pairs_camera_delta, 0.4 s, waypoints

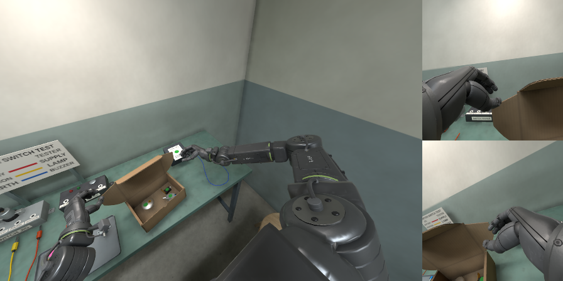R -133 78 670, -88 47 1, -36 -68 64, 22, tips 12 22 105, 18 56 105, 3 57 105, -10 57 102, -23 59 91. L -387 190 480, -5 -8 100, 73 68 9, 16, tips 13 -26 104, 17 -54 105, 4 -56 105, -10 -57 102, -23 -59 92. Base. Camera 1502, 0 -77 -64

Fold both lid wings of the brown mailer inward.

R: position x=+10 y=-19 z=+7 rotation rx=-45.5 ry=+3.5 rz=+23.1 grip=+1 thumb thumb_x=+0 thumb_y=+0 thumb_z=+0 index index_x=+0 index_y=+0 index_z=+0 middle middle_x=+0 middle_y=+0 middle_z=+0 ring ring_x=+0 ring_y=+0 ring_z=+0 little little_x=+0 little_y=+0 little_z=+0 | L: position x=-26 y=+19 z=+7 rotation rx=-2.6 ry=+9.0 rz=-16.5 grip=+6 thumb thumb_x=-1 thumb_y=+5 thumb_z=+1 index index_x=+0 index_y=-3 index_z=+1 middle middle_x=+0 middle_y=-1 middle_z=+0 ring ring_x=+0 ring_y=+0 ring_z=+0 little little_x=+0 little_y=+0 little_z=+0 | base forward=+0 left=+0 turn_left=+0.0
